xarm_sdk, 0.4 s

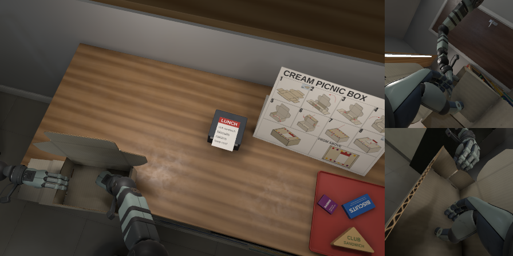R 515 21 874, -2 1 -100, 25 97 0, 33, tips 14 15 104, 17 60 105, 4 61 105, -10 63 102. L 462 159 930, 11 -69 -72, -11 71 -70, 43, tips 13 -11 105, 18 -67 105, 3 -67 105, -11 -67 102. Base. Camera 406 -318 1952, 35 11 -93, 30 -95 0
right.set_servo_cartesian([515.2, 21.1, 874.3, 179.7, -1.1, 165.8])
right.set_gripper_position(348)
right.move_thumb(13.7, 14.5, 103.8)
right.move_index(17.3, 59.5, 104.6)
right.move_middle(3.7, 60.7, 104.5)
right.move_ring(-10.3, 63.3, 102.3)
left.set_servo_cartesian([461.7, 159.3, 930.0, -135.9, 0.1, -170.8])
left.set_gripper_position(452)
left.move_thumb(12.5, -11.3, 104.5)
left.move_index(17.6, -66.9, 105.3)
left.move_middle(3.3, -66.5, 105.2)
left.move_ring(-10.6, -67.2, 102.4)
base.move(0.0, 0.0, 0.0)

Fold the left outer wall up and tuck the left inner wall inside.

right.set_servo_cartesian([513.0, 19.2, 859.0, 179.8, -1.6, 165.8])
right.set_gripper_position(190)
right.move_thumb(12.8, 22.6, 103.8)
right.move_index(17.3, 58.4, 104.6)
right.move_middle(3.7, 61.1, 104.6)
right.move_ring(-10.2, 63.4, 102.3)
left.set_servo_cartesian([451.9, 193.6, 971.2, -136.9, -3.4, -161.5])
left.set_gripper_position(450)
left.move_thumb(12.1, -11.1, 104.4)
left.move_index(17.6, -67.1, 105.4)
left.move_middle(3.3, -67.5, 105.2)
left.move_ring(-10.6, -67.4, 102.4)
base.move(0.1, 0.0, 0.0)
